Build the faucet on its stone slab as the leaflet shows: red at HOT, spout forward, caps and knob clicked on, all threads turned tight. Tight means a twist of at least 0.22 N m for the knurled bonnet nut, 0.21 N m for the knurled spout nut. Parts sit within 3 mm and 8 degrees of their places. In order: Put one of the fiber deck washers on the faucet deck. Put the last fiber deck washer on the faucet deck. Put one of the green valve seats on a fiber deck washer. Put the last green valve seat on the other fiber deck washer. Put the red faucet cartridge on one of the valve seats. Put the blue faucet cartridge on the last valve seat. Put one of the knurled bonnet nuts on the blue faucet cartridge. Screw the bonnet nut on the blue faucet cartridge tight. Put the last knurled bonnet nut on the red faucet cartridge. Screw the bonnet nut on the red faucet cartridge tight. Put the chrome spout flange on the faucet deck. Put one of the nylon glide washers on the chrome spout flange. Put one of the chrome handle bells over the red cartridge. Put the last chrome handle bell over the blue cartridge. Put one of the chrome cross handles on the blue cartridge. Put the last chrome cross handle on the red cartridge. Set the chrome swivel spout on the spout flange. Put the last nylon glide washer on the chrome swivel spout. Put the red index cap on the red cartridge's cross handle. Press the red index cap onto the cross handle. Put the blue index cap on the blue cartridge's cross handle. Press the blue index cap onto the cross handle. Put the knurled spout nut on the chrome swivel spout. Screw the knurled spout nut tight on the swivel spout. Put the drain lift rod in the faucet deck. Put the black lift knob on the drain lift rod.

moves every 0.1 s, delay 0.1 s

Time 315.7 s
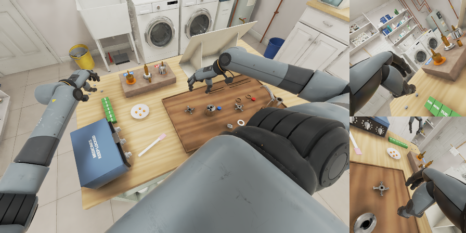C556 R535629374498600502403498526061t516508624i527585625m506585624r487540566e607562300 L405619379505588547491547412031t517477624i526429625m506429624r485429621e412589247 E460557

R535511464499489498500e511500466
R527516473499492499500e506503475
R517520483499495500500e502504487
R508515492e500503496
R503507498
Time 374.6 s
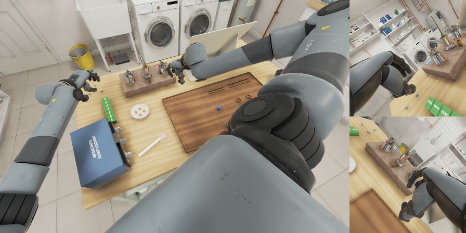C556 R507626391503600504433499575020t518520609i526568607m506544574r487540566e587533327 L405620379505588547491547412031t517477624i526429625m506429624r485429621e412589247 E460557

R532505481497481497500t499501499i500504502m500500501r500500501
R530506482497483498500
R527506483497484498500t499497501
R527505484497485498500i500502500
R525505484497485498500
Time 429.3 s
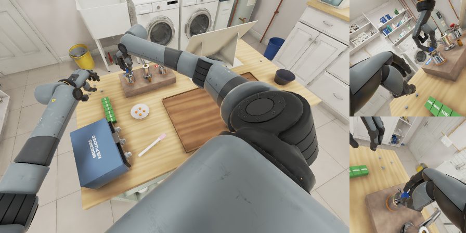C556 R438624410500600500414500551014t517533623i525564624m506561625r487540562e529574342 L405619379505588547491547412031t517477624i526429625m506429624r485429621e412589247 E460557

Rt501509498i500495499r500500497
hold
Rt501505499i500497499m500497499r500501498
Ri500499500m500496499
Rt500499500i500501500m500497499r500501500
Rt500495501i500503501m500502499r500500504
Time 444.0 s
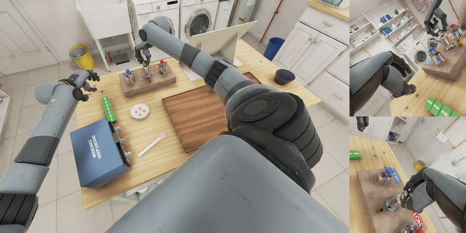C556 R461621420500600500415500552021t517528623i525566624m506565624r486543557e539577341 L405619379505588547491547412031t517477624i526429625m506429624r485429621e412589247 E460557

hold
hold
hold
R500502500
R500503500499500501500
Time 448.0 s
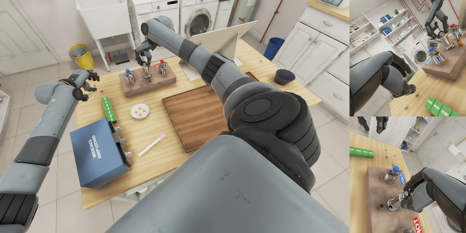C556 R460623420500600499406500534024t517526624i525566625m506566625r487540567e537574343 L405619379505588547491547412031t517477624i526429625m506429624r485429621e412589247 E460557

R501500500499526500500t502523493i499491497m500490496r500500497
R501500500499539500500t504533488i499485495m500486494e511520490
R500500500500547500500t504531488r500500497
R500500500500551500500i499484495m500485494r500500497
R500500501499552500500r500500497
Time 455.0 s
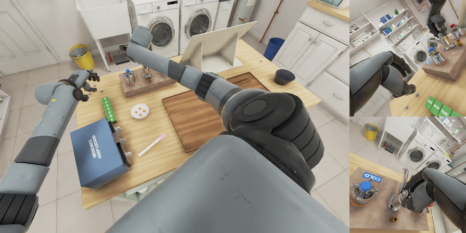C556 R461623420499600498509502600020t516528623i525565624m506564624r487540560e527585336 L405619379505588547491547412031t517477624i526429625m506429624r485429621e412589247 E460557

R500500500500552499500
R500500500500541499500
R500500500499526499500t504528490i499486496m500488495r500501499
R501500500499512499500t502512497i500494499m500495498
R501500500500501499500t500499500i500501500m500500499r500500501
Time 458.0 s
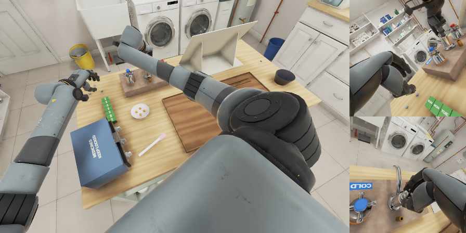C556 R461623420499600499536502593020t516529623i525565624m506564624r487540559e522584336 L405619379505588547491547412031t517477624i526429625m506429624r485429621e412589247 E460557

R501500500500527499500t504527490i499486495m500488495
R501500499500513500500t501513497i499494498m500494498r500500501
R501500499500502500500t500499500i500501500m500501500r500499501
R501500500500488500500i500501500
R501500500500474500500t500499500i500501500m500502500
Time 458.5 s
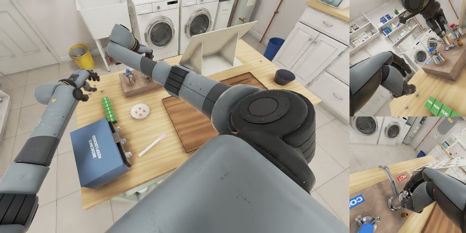C556 R461623420500600500563500577023t517527624i525566625m506566624r487541558e507576334 L405619379505588547491547412031t517477624i526429625m506429624r485429621e412589247 E460557

R501500500500461501500t500499500i500502500m500502500
R501500500500452501500t499497500i500504500m500504500
R501499500501448500500t499496500m500504500r500500504e551510505
R500498499501447501500r500499506
R499499498500447501500t500499500
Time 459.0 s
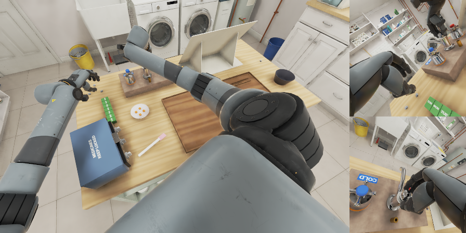C556 R461623420501600499480501598032t516522624i526570625m506570624r487540561e533585336 L405619379505588547491547412031t517477624i526429625m506429624r485429621e412589247 E460557

R499499499501447501500r500500505
R499498500501447502500
R499498499500448502500t500502500
R499497500501457502500t500506500i500495500m500495500e492477511
R499497500501471502500m500490500
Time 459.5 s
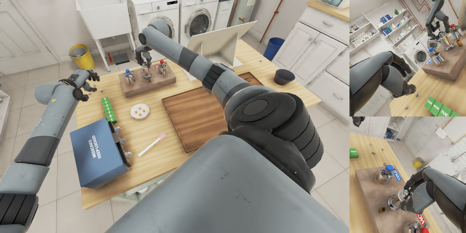C556 R461624420500600499410501544030t516524624i526570625m506570624r487540566e537577341 L405619379505588547491547412031t517477624i526429625m506429624r485429621e412589247 E460557

R499498500500484501500t500505500i500495500m500496500
Rt500499500i500500499m500499500
Rt501513497i500494499m500496498r500500499
Rt503525492i499489497m500490496r500500497
Rt504533487i499484495m500486494
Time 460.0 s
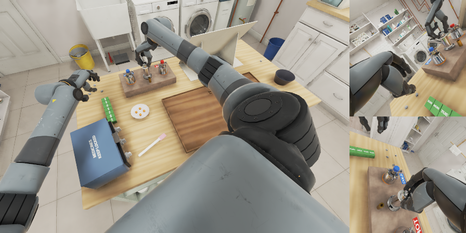C556 R461624420500600499405500531023t516527624i525566624m506565624r487540566e534575342 L405619379505588547491547412031t517477624i526429625m506429624r485429621e412589247 E460557

Rr500500497
Rt504531488i499484495m500485494r500500497
hold
Rr500500497
R499499500501502500500r500500497
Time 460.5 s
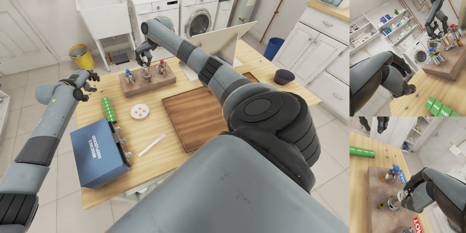C556 R461624420500600499405500531020t516528623i525565624m506565624r487540561e534575342 L405619379505588547491547412031t517477624i526429625m506429624r485429621e412589247 E460557

R499500500500507500500
R500500500500518500500
R500500499500530500500t505532487r500501498
R500500500499541500500e508523489
R500500500499549500500
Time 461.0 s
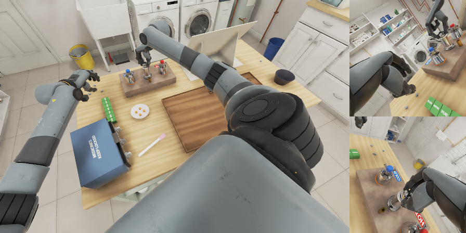C556 R461624420500600499421500561020t516528623i525565624m506565624r487541558e539579340 L405619379505588547491547412031t517477624i526429625m506429624r485429621e412589247 E460557

R500500500500552499500r500502499
R500501500500552499500
R500501501499553499500
R500501501499553499500
R500501501499553499500
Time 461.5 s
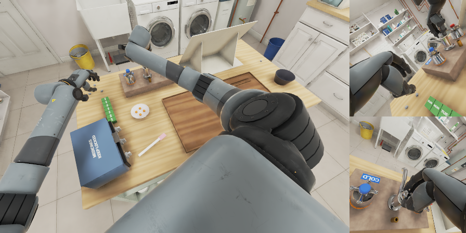C556 R460623420499600499505501600020t516528623i525565624m506564624r486543556e530586336 L405619379505588547491547412031t517477624i526429625m506429624r485429621e412589247 E460557

R500501500499549499500
R501501500499536498500
R501501500499522498500t503523493i499489497m500490496
Rt501507498i500497499m500497499
R501501500500497500500t500499500i500501500m500501500
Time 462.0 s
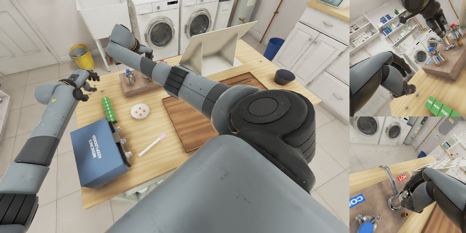C556 R460623420500600499565501576021t516528624i525565625m506565624r486543556e506577334 L405619379505588547491547412031t517477624i526429625m506429624r485429621e412589247 E460557

R501501500500482500500t500499500i500501500m500501500
R502501500500469500500t500499500i500502500m500502500e541522505
R502500500500458500500t500498500i500502500m500502500
R501500499500451500500t500495500i501505500m500505500r500499502
R501499499500448501500r500499505
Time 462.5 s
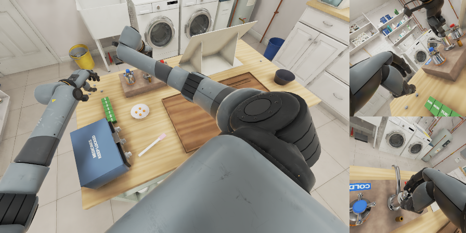C556 R460623420500600499520501598027t516524624i525568625m506567624r486543556e520584335 L405619379505588547491547412031t517477624i526429625m506429624r485429621e412589247 E460557

R500499500501447501500i500503500r500499505e541500505
R500499500501447501500t501500500i500501500r500499505
R500499499500448501500i500499500r500499505
R500499500500449501500t501502500r500499505
R499498501501452501500t500504500i500497500m500498500
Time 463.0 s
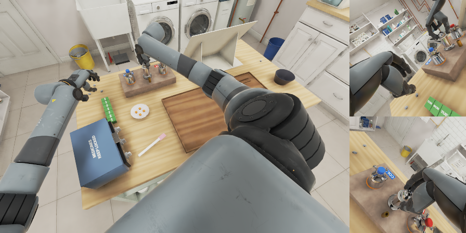C556 R461624420501600499424501565033t517522624i526571625m506571624r487541565e538582339 L405619379505588547491547412031t517477624i526429625m506429624r485429621e412589247 E460557

R499498501500464502500t500509500i499492500m500492500e489479510
R499498500500477501500t500505500i500495500m500493500
Rt500505500i500495500
R500499499500502501500t500506498i500496499m500498499
R501499499499517501500t501518495i499491498m500493497r500500498
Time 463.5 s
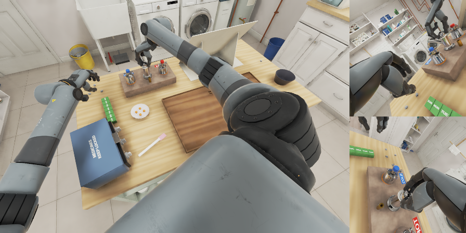C556 R461623420500600500406500534023t517526624i525566625m506565625r487540566e536576342 L405619379505588547491547412031t517477624i526429625m506429624r485429621e412589247 E460557

R501499500499529500500t502526491i499487496m500489495r500500497
R500500500499539499500t504526491i499486496m500488495
R500500500500546499500t504530488i499484494m500486494r500500497
R500499500500550500500t505530488i499483494r500500497
R500500500500552500500
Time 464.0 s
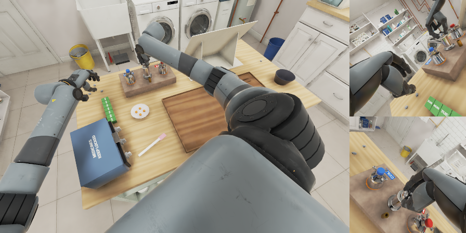C556 R461624420500600499445501584020t516529623i525566625m506564624r487541563e540582339 L405619379505588547491547412031t517477624i526429625m506429624r485429621e412589247 E460557

R500500500499553500500m500486494r500500497
R501500500499553500500
R501500501499552499500
R500500500499551498500r500501498
R501500500499539499500
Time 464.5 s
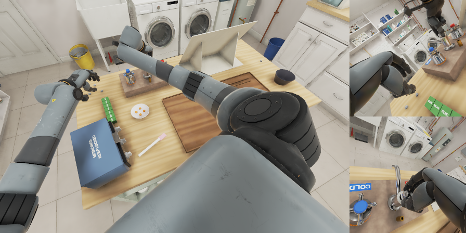C556 R460623420499600499539501592020t516528623i525565625m506564624r487541559e521583336 L405619379505588547491547412031t517477624i526429625m506429624r485429621e412589247 E460557

R501501500500524499500t503525491i499487496m500489496
R501500499t501510498i500495499m500496499r500499500
R501500499500499500500t500499500i500501500m500501500r500499501
R501500500500485500500i500501500
R501500500500472500500t500498500i500502500m500502500r500500501e538518506
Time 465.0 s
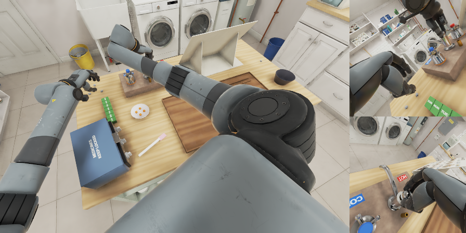C556 R460623420500600500562500579023t517527624i525567625m506565624r487541558e507577334 L405619379505588547491547412031t517477624i526429625m506429624r485429621e412589247 E460557

R501500500500460501500i500502500m500502500
R501500500500452501500t500495500i500504500m500505500r500500501
R501499499500448501500m500505500r500500504
R500499499501447501500i500502500r500500506e543500505
R499499499501447501500t500500499
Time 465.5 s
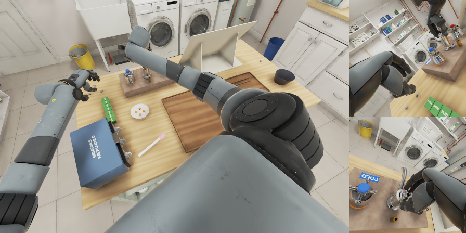C556 R461624420500600499476501597034t517521624i526571625m506571624r487540562e534585337 L405619379505588547491547412031t517477624i526429625m506429624r485429621e412589247 E460557

R499498500501447501500t500501500r500500504
R499498500500449501500
R500499500500452501500i500498500m500499500
R499498500500461502500t500506500i499494500m500494500e490480510
R499498500500474502500t500510500m500490500
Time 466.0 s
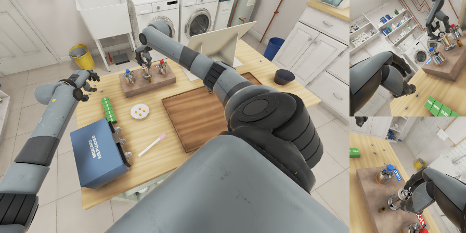C556 R461624420501600499412501548032t517522624i526571625m506571624r487540566e539578341 L405619379505588547491547412031t517477624i526429625m506429624r485429621e412589247 E460557

R499498500500487501500t500505500i499494500m500495500
R499499499500498500500t500501500i500497500m500499500
R500500500500512500500t501513496i499493498m500495497r500500499
R501500500500525500500t502523492i499490496m500490495r500500497
R500500499499537500500t503524492i499489496e512520490
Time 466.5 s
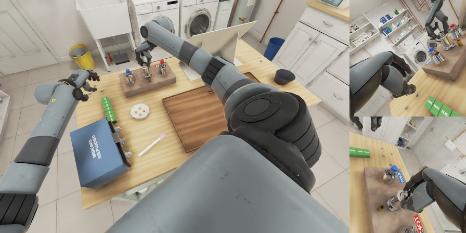C556 R461623420500600499413501549021t516528623i525565625m506566624r487541565e539576342 L405619379505588547491547412031t517477624i526429625m506429624r485429621e412589247 E460557

R500499500499547500500t503525491i499488496m500488495r500500497
R500499500500551500500t504527490i499486496m500486495r500500497
R500499500500552500500t504529488i499485495m500485494
R501500501500553500500r500500497
R501500501499553499500r500500497
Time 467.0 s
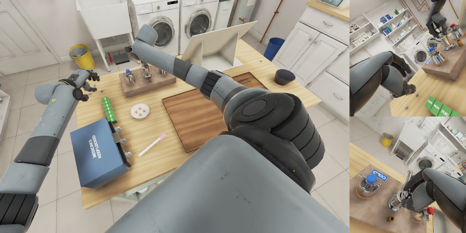C556 R460623420499600499487501599020t517529623i525565624m506566624r487541561e533585337 L405619379505588547491547412031t517477624i526429625m506429624r485429621e412589247 E460557

R501500501499553499500
R501500501499551499500r500501498
R501500500500541499500
R501500499500527499500
R501500499500514500500t504529489i499486496r500501498
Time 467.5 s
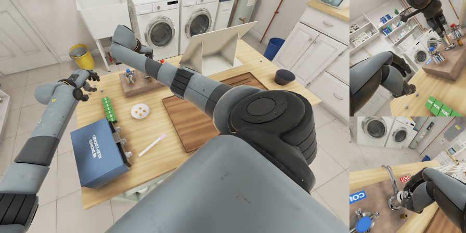C556 R461623420500600500560501580020t517529623i525564624m506565624r487541558e512579335 L405619379505588547491547412031t517477624i526429625m506429624r485429621e412589247 E460557

R501500499499505500500t502522493i499490497m500490496
Rt503524491i499489496m500489495r500501499
Rt503527490i499487496m500487495
Rt503526491
R501500499500498500500t501512497i500494499m500494498
R502500499500496500500t500499500i500501500m500501500
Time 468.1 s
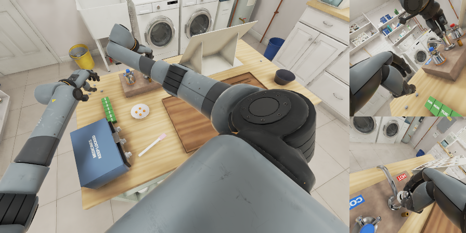C556 R460623420500600499567501575020t517528623i525565624m506565624r486543556e506575334 L405619379505588547491547412031t517477624i526429625m506429624r485429621e412589247 E460557

R501500500500486501500t500499500
R501500500500474501500t500499500i500502500m500502500
R502500499500462501500t499498500i500502500m500502500
R502500500501452500500t499497500i500504500m500504500e554518505
R501499500501447501500t499496500i500504500r500498504
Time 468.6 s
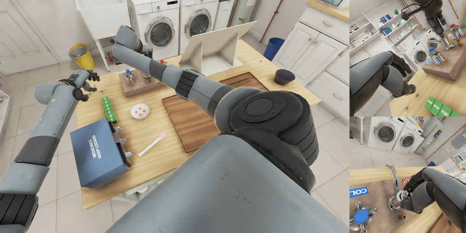C556 R461623420500600499529501596027t517525624i525568625m506568624r486543556e524584336 L405619379505588547491547412031t517477624i526429625m506429624r485429621e412589247 E460557

R499499499500446501500t500497500r500499505
R499498498501446501500t500499500r500499505
R498498498501446501500r500499506
R498498499501448501500r500499505
R499498500501449502500
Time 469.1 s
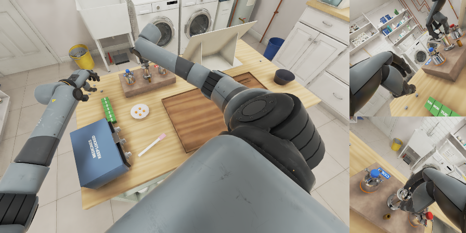C556 R461624420501600499437502577033t517522624i526571625m506571624r487540564e539582339 L405619379505588547491547412031t517477624i526429625m506429624r485429621e412589247 E460557

R499498500501457502500t500506500i500495500m500495500r500500502e494477511
R499498499500470502500t500511500m500491500
R500498499500484501500t500507500i500495500m500496500
R499498499500496501500t500499500i499494500m500496500
R499499499500509500500t500506498i500496499m500497499
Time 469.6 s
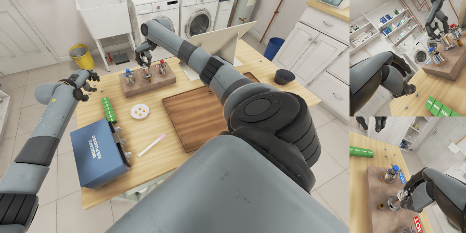C556 R461624420500600499405500532023t517527624i525567625m506566625r487540567e535575342 L405619379505588547491547412031t517477624i526429625m506429624r485429621e412589247 E460557

R500499500500523500500t502519494i499491497m500491497r500500498
R500499499500535500500t504532488i499487495m500487494r500500497e514519491
R500499499500544500500t504533487i499485495m500486493
R500499500500550500500m500485494r500500497e494520489
R500499500500552500500i499484495r500500497
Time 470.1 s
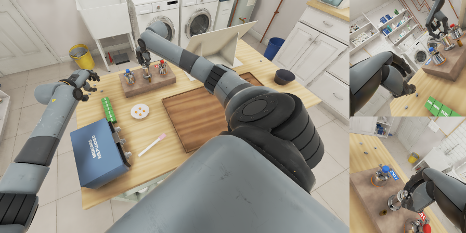C556 R461624420500600499432501573020t516529623i525566624m506564624r487540564e540581339 L405619379505588547491547412031t517477624i526429625m506429624r485429621e412589247 E460557

R500499500500553500500t505531488m500486494
R500500500499553500500r500500497
R500500501499552499500
R500500501499552499500
R500500500499545499500r500501498
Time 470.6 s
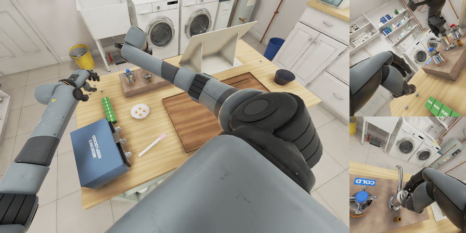C556 R460624420499600499522501598020t516528623i525565624m506564624r487540560e523585336 L405619379505588547491547412031t517477624i526429625m506429624r485429621e412589247 E460557

R500500500499531499500
R501500500500516499500t503517495i499492498m500493497r500500499
R501500500500504499500t501500500i500499500m500499500r500499501
R501500500500491500500t500499500i500501500m500501500
R501500500500477500500t500499500i500502500m500502500e532517506
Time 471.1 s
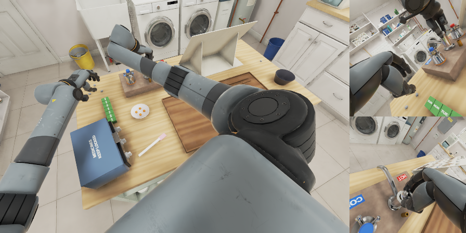C556 R460623420500600500564500577022t516527624i525566625m506564624r487540559e508578334 L405619379505588547491547412031t517477624i526429625m506429624r485429621e412589247 E460557

R501500500500464500500t500499500i500502500m500502500
R501500500500455500500t500498500i500502500m500503500
R501499499500450501500t500495500i500504500m500506500r500500503
R500499499500447501500i500503500m500505500r500500505
R500499500501447501500t500498500m500503500r500500505e537496506
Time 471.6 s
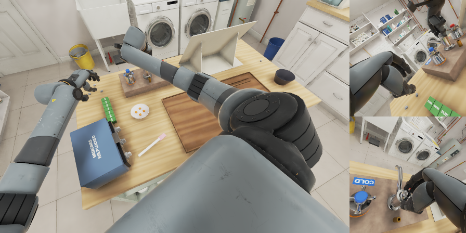C556 R461624420500600499503501600029t516523624i526569625m506568624r487540560e528586336 L405619379505588547491547412031t517477624i526429625m506429624r485429621e412589247 E460557

R500499500501447501500r500500504
R500499500500448501500t500501500r500500503
R500499500500449501500
R499498500500456502500t500506500i499494500m500495500
R499498500500469502500t500511500m500490500e488481510
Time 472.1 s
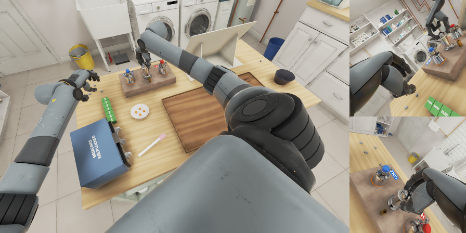C556 R461624420501600499419501559033t516522624i526571625m506571624r487540566e539580340 L405619379505588547491547412031t517477624i526429625m506429624r485429621e412589247 E460557

R499499500500483501500t500505500i499494500m500495500
R500499500500495500500t500499500i499494500m500501500
R500499500500508500500t501511497i500494498m500496498r500500499
R501499500499522500500t502523492i499490496m500489495r500500497
R501500500499534500500t503527491i499489496m500488495e512519491
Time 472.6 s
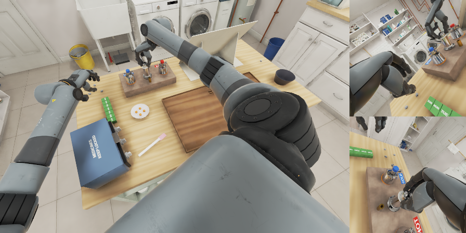C556 R461623420500600499409500541022t516527624i525564625m506566624r487540566e538577341 L405619379505588547491547412031t517477624i526429625m506429624r485429621e412589247 E460557

R501500500500544500500t503524492m500489496r500500497e504524488
R500499500500550500500t503526491i499487496m500488495r500500497
R500499500500552500500t503528489i499485495m500486494
R501500501500552500500t503529488m500485494r500500497
R501500501499552499500i499485495r500500497
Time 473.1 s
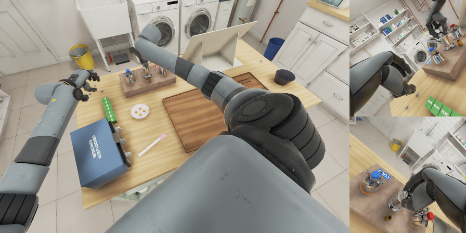C556 R460624420499600499472501596020t516529623i525565624m506566624r487540561e533586336 L405619379505588547491547412031t517477624i526429625m506429624r485429621e412589247 E460557

R501500501499553499500
R501500501499553499500
R501500500499546499500r500501498
R501500499500531499500
R502500499500517500500t502517495i499492498m500492497r500500499
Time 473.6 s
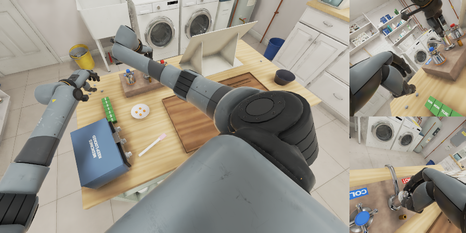C556 R461623420500600499558501581020t516529623i525564624m506566624r487541558e508578334 L405620379505588547491547412031t517477624i526429625m506429624r485429621e412589247 E460557

R502500499500505500500t500501500i500499500m500499500r500499501
R502500499500492500500t500499500i500501500m500501500
R502500499500478500500t500499500i500502500m500502500
R501500499500465501500t500499500i500502500m500502500e545522506
R501500500500455501500t499499500i500502500m500503500
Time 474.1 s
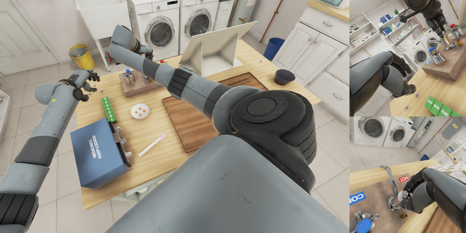C556 R461623420500600500554500584024t517526624i525566625m506567624r487540558e511580334 L405619379505588547491547412031t517477624i526429625m506429624r485429621e412589247 E460557

R501500500500448500500t499496500i500504500m500503500r500500503
R500499499501446501500r500500505
R499499499501446501500t500498500r500500506
R499498499501446501500t501500500m500501500r500500505
R498498499500447502500
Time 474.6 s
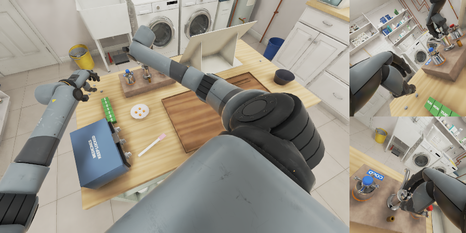C556 R461624420501600499458501591032t516522624i526571625m506570624r487540564e537585337 L405619379505588547491547412031t517477624i526429625m506429624r485429621e412589247 E460557

R499498499500448502500r500500502
R499498500501454502500t500505500i500495500m500496500e496476513
R499498500501466502500m500490500
R500497500501480501500t500505500i499494500m500493500
R499498499501491501500t500499500m500495500
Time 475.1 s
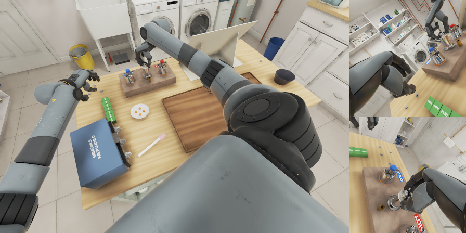C556 R461624420500600499406501535024t517525624i525567625m506565625r487540566e535575342 L405619379505588547491547412031t517477624i526429625m506429624r485429621e412589247 E460557

R500499499500497501500t501509498i500495499m500498499
Rt502522493i499490497m500492496r500500498
Rt503533488i499485495m500487494r500500497
R499498499500501500500i499484494m500486493
R499498499500503500500t504531488i499483494m500485494r500500497
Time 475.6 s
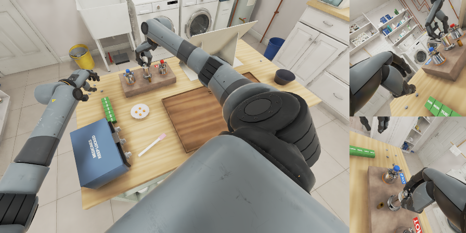C556 R461624420500600499405500531020t516528623i525565625m506564624r487540564e534575342 L405619379505588547491547412031t517477624i526429625m506429624r485429621e412589247 E460557

R499498499500509500500t505531488r500500497
R500498499500520500500
R500498499500532500500r500500497
R500499499500542500500
R500499499500547500500
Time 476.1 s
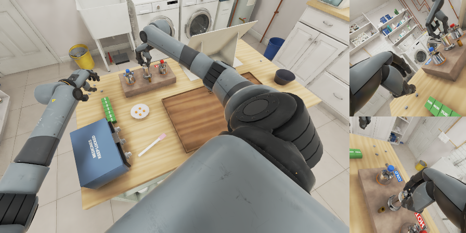C556 R461624420500600499418501557020t515528623i525565625m506564624r487540561e539579340 L405619379505588547491547412031t517477624i526429625m506429624r485429621e412589247 E460557

R500499500500550500500r500501498
R500499500499552499500
R500499500499553499500
R500500500500553499500t506531487m500486493r500501499
R500500500500553499500
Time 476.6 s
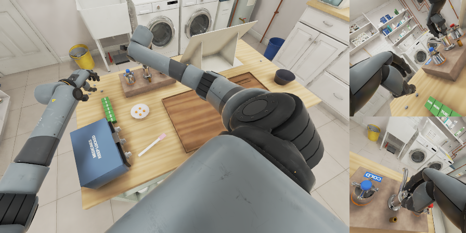C556 R460623420499600499506502600020t515528623i525565625m506563624r487541558e526584336 L405619379505588547491547412031t517477624i526429625m506429624r485429621e412589247 E460557

R500500500499549499500
R500500500499535498500r500501499
R500500500499520498500t504521494i499489497m500491497
R501500500500507499500t501505499i500497499m500498499r500500501
R501500500500495500500t500499500i500501500m500501500r500499501
